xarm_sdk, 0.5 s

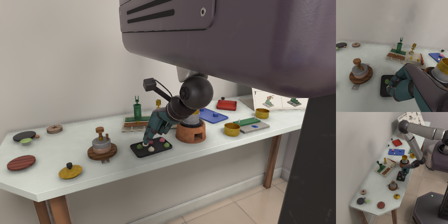R 386 66 53, 15 48 -87, 96 -29 0, 0, tips 15 38 124, 17 55 125, 6 44 71, -10 40 63, -21 40 57. Base. Camera -145 239 352, 85 -39 -36, -42 -91 0
arm.set_servo_cartesian([385.5, 66.3, 53.3, 179.7, -30.0, 73.5])
arm.set_gripper_position(0)
arm.move_thumb(15.3, 38.1, 124.1)
arm.move_index(16.6, 55.3, 125.4)
arm.move_middle(6.4, 43.8, 70.5)
arm.move_ring(-9.5, 40.2, 62.7)
arm.move_little(-20.9, 39.7, 56.7)
base.move(0.0, 0.0, 0.0)

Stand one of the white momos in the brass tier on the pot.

arm.set_servo_cartesian([404.7, -23.1, 147.5, 179.7, -29.9, 80.6])
arm.move_thumb(15.4, 40.4, 123.9)
arm.move_index(16.4, 53.4, 124.4)
arm.move_middle(6.3, 43.7, 71.2)
arm.move_ring(-9.6, 40.2, 62.6)
arm.move_little(-21.3, 39.9, 57.3)
